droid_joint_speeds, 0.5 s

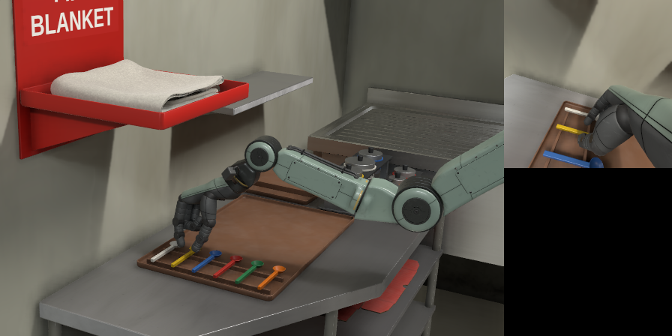R joints -71 44 64 4 -67 25, 282 768 49, -27 20 -94, 60 80 0, 9, tips 19 36 149, 21 76 150, 8 52 89, -13 48 80. Torso joints 545. Base. Camera -1286 713 716, 95 -5 -30, -3 -100 5

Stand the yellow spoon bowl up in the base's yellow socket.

[0.00, 0.01, -0.03, 0.00, 0.03, 0.01, 0.92, 0.000, 0.000, 0.000, 0.000, 0.000, 0.000, 0.000, 0.000, 0.000, 0.000, 0.000, 0.000, 0.000, 0.000, 0.000, 0.000]
